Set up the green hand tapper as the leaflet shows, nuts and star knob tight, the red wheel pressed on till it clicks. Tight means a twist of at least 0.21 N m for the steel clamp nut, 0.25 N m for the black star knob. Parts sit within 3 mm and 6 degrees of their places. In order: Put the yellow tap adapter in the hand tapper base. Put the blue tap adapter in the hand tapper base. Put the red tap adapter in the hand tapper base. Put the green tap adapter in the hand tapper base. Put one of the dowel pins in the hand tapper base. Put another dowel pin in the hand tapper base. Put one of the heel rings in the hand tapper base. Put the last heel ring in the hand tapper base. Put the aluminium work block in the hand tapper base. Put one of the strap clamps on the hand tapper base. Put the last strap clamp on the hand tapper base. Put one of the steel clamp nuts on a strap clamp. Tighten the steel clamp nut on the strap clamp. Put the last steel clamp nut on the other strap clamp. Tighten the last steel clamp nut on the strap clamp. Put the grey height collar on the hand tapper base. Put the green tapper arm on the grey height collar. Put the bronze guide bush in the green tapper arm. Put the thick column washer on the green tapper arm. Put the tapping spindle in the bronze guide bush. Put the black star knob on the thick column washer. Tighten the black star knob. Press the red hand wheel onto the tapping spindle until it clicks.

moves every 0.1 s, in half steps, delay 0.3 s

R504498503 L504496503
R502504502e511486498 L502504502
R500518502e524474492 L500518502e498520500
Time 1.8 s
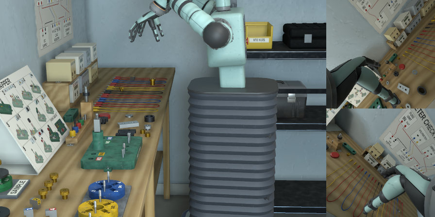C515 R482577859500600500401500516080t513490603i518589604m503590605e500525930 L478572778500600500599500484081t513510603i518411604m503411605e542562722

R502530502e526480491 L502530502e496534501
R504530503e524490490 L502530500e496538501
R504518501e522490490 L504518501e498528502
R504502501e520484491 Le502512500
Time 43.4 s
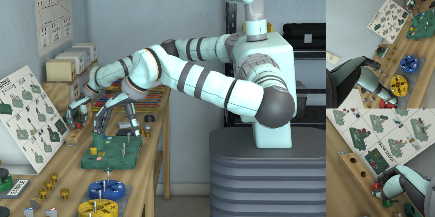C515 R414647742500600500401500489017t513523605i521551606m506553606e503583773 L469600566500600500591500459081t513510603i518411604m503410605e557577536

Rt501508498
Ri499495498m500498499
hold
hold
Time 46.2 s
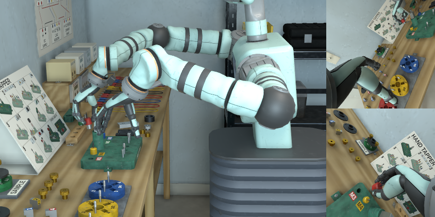C515 R437620656514599502402514489015t512524604i521551606m505553605e491563724 L469600566500600500591500459081t513510603i518411604m503410605e557577536

R504542503
R504526503500500500500
R502510502t503509498i498493498
hold
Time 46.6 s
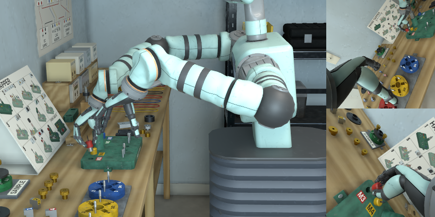C515 R437638655516599502402516489015t512524604i521551606m505553605e490574720 L469600566500600500591500459081t513510603i518411604m503410605e557577536

R504496503
hold
hold
hold
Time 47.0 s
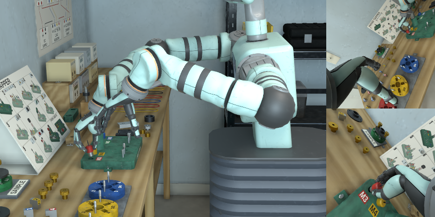C515 R437640655516599502402516489015t513524605i520551606m505553605e490575720 L469600566500600500591500459081t513510603i518411604m503410605e557577536

R504502501501500504500
R506510501501498508500
R506510503t500509498
R504506503500500502500
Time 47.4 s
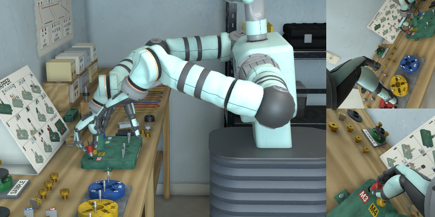C515 R437641655514599502402515489015t513524605i520551606m505553605e490575720 L469600566500600500591500459081t513510603i518411604m503410605e557577536

R500502502
R498500502500500502500
R502500502500500510500
R508500501499500518500
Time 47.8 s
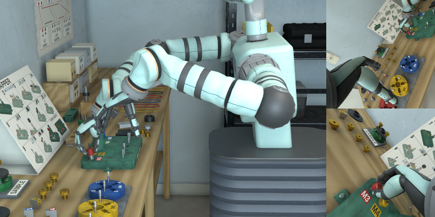C515 R437643655512599502401512488015t512524605i520551606m505553605e490576721 L469600566500600500591500459081t513510603i518411604m503410605e557577536

R511498504498500520500
R511498504497500518500
R508498501498500510500
hold
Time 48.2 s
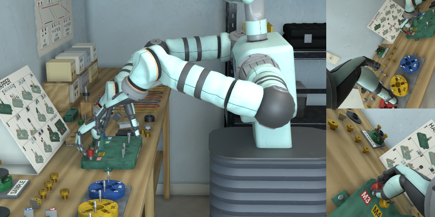C515 R437643655501600502401501488015t512524605i520550606m505553605e490575723 L469600566500600500591500459081t513510603i518411604m503410605e557577536

hold
hold
hold
R502502502
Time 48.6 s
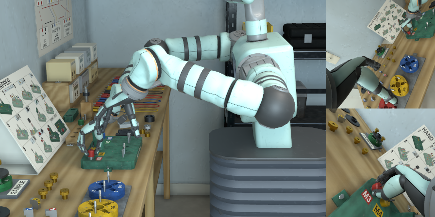C515 R438644655496600501401497488015t512524605i520550606m505553605e490575724 L469600566500600500591500459081t513510603i518411604m503410605e557577536

R502508502
R504508501
R504504501
R504500503
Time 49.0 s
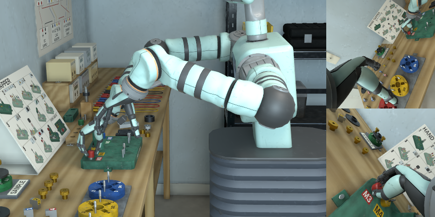C515 R438645655497600501401497488015t512524605i520550606m505553605e490576723 L469600566500600500591500459081t513510603i518411604m503410605e557577536

hold
hold
Rt502508498i499495499m500498500
Rt501503500i500498500m500499500
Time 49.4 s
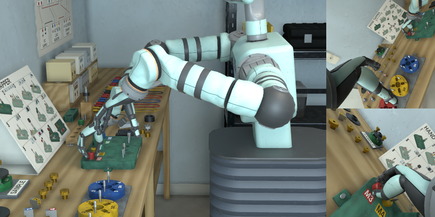C515 R438646655496600501401497488015t512524605i520551606m505553605e490577723 L469600566500600500591500459081t513510603i518411604m503410605e557577536

Rt500499500i500501500m500501500
R502500500t500498500
Rt500498500i500502500m500502500
Rt500497500i500502500m500502500
